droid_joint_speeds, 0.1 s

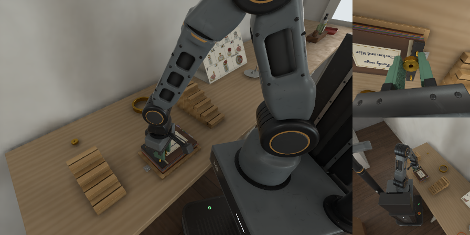R joints 25 18 136 -2 26 -164, 342 -131 950, 0 -1 -100, 63 78 -1, 26. Torso joints 575. Base. Camera 371 247 1445, -15 -73 -67, -98 21 -1

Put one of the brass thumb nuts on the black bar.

[-0.06, 0.11, -0.07, 0.02, -0.04, -0.10, 1.00, 0.000, 0.000, 0.000, 0.00]
